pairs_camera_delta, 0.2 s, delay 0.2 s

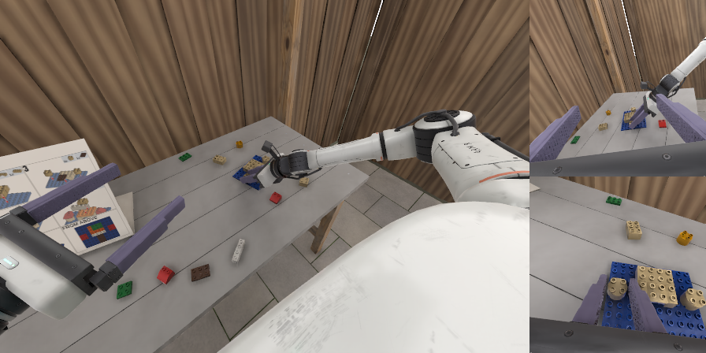R -66 -1 743, -64 15 76, 55 -59 58, 37. L -202 20 323, 39 -56 73, 90 39 -18, 128. Base. Camera 560, 0 -70 -72

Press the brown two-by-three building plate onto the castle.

R: position x=-13 y=+8 z=-54 rotation rx=-0.8 ry=-4.3 rz=-5.1 | L: position x=+0 y=+0 z=+0 | base forward=+0 left=+0 turn_left=+0.0
